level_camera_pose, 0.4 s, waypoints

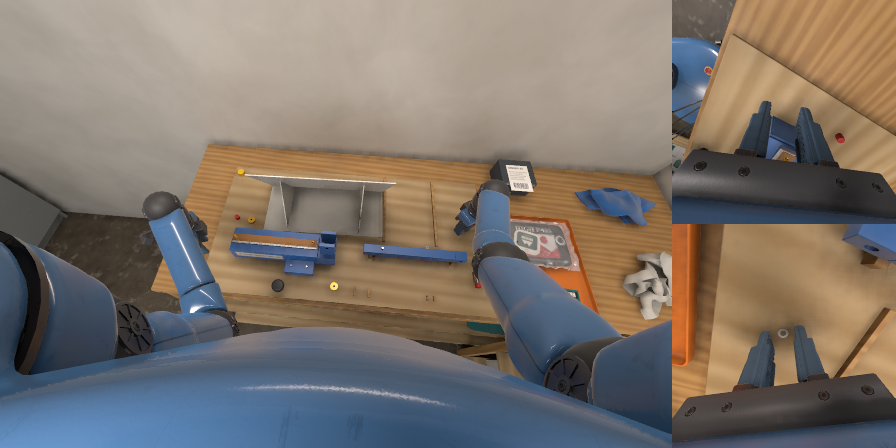R 440 882 440, 0 100 0, -91 0 -42, 26. L -403 788 338, 0 100 0, -26 0 97, 31. Base. Camera 1711, 0 89 46, 100 0 0
R610720360500600500409500458026 L399697335500600500474500597031 B500500500

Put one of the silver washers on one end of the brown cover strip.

R610722360500600500409500458000
